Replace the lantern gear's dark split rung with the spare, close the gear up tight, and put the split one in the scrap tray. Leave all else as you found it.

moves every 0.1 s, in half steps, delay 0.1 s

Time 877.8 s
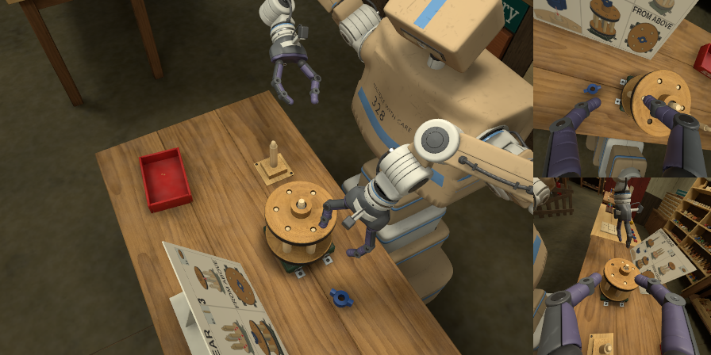C554 R514676438520540411410470467045t500463646i500525647e512647558 L531701365459591495439476575062t500539646i500461647e608633341

R486530498519530489500t500512500e489500487 L457490587466566523500
R479542497527540483500t500506499i500489497e487488473 L459496586468560522500
R475552494534548479500t500504500i500499500e485474454 L465502575474552519500
R472556493537552480500i500502500 L472520553482538513500
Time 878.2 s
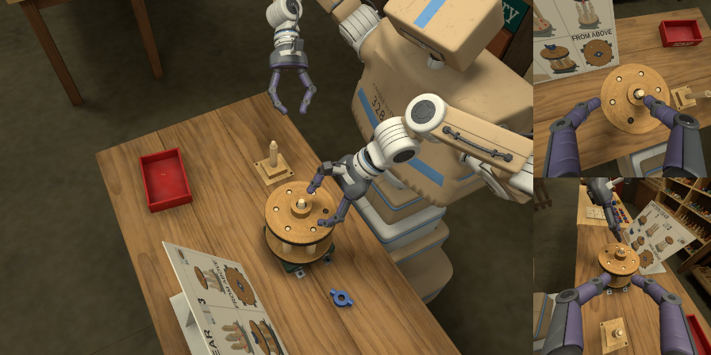C554 R509685438505552415402484485026t500476646i500518646e510647555 L521699383444583496482492598062t500539646i500461647e602628349

R473556491537552480500 L480538536486526509500
R476548492532546483500 L486548518494514505500
R482536495524536486500 L492552506499506503500
R490524498516524492500 L496546502
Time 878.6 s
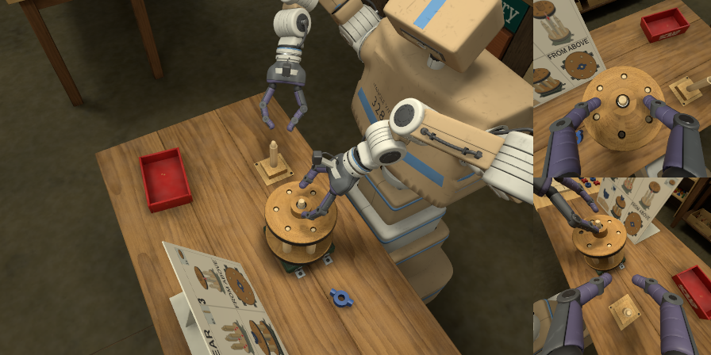C554 R503697436487572432401498517029t500477646i500522646e510637541 L516707390439579499499500600062t500539646i500461647e593630353

R495514498511516495500 L500534500501500502500t500494500i500506500
R498504501 L503516501t500488500i500512500
L503506501t500488500i500512500
Lt500499500i500504500
